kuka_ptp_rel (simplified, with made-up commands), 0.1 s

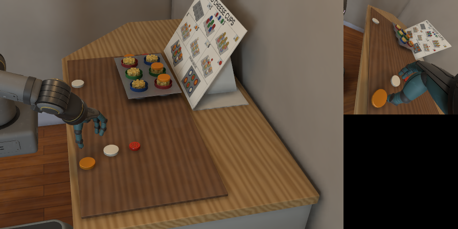R joints 125 57 88 118 -24 56 -72, 319 -210 85, 1 1 -100, 73 68 1, 54, tips 13 6 105, 18 73 105, 3 73 105. Torso joints 532. Base. Camera 286 -1123 788, 22 79 -57, 97 -25 3

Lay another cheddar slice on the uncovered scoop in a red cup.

PTP_REL {A1 -0.02, A2 0.56, A3 -1.19, A4 0.12, A5 -0.62, A6 -0.52, A7 -0.76}
GRIP(54.7)
